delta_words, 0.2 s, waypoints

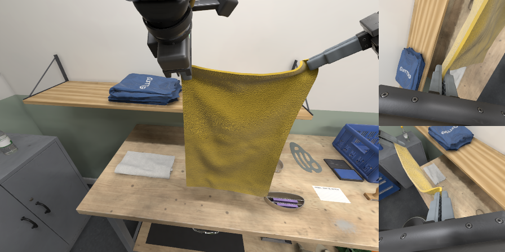R 258 70 333, -62 62 48, 54 -11 84, 3. L -6 100 361, 17 74 65, 0 66 -75, 3. Base. Head 6 34. Camera 833, 0 57 82, 100 0 0

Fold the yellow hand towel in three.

R right 3 up 2 near 20 tipaway 1 ccw 5 close 2 L left 1 up 18 near 19 tipnear 2 cw 2 tipleft 3 close 3 B500500500
